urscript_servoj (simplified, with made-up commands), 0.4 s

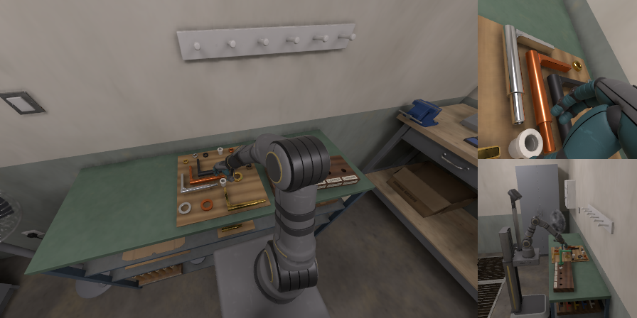R joints 7 18 10 121 60 24 -94, 471 97 80, 0 0 -100, 72 69 0, 49, tips 12 8 104, 18 70 105, 3 70 105. Torso joints 577. Base. Camera 16 138 688, 65 -18 -73, -26 -97 0
servoj([0.1209, 0.3094, 0.1745, 2.1071, 1.0402, 0.4205, -1.6334])
rq_move(99)
set_thumb([0.012, 0.008, 0.104])
set_index([0.018, 0.070, 0.105])
set_middle([0.003, 0.070, 0.105])
set_torso([0.577])
set_base([0.000, 0.000, 0.0000])

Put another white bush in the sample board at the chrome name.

servoj([0.1772, 0.3941, 0.2326, 2.1129, 1.1708, 0.3617, -1.8053])
rq_move(145)
set_thumb([0.012, 0.016, 0.104])
set_index([0.018, 0.061, 0.105])
set_middle([0.003, 0.062, 0.105])
set_base([0.000, 0.000, 0.0001])
